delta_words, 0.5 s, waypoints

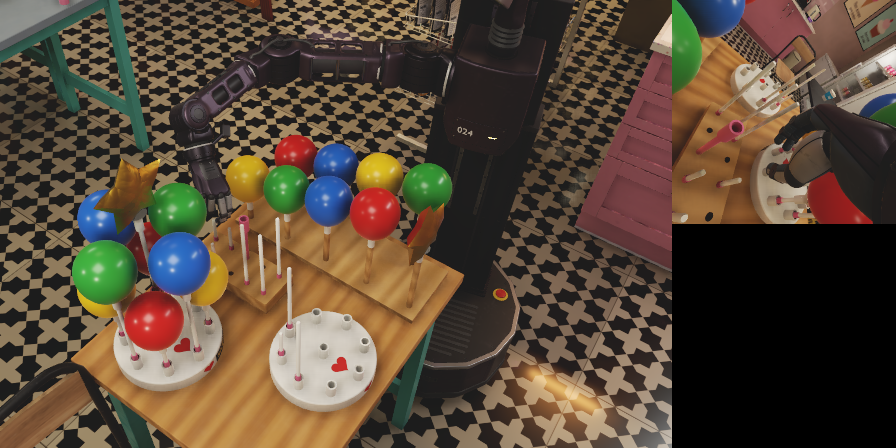R -203 1000 935, -8 98 -16, 57 -9 -81, 23, tips 13 21 104, 20 57 105, 6 57 105, -8 34 55, -18 32 50. Base. Camera 1204, 3 74 67, 100 -4 0

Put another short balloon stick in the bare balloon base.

R left 16 down 71 away 7 ccw 6 tipleft 1 open 1t500500500i500500500m500500500r500500500l500500499
